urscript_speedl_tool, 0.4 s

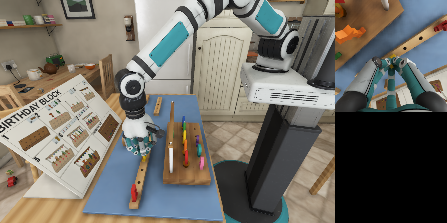R -95 402 412, 5 100 0, -100 5 7, 7, tips 0 -10 147, 9 -3 148, 7 10 147, -7 11 147, -9 -3 148. Base. Camera 473, -1 51 86, 100 2 0

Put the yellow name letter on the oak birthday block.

speedl(in_tool([-0.003, -0.019, -0.126, 0.00, 0.00, 0.00]), a=5)
rq_move(255)
set_thumb([0.000, 0.000, 0.000])
set_index([0.003, 0.002, 0.002])
set_middle([0.000, 0.000, 0.000])
set_ring([0.000, -0.001, 0.002])
set_little([0.000, 0.000, 0.000])
set_base([0.000, 0.000, 0.000])
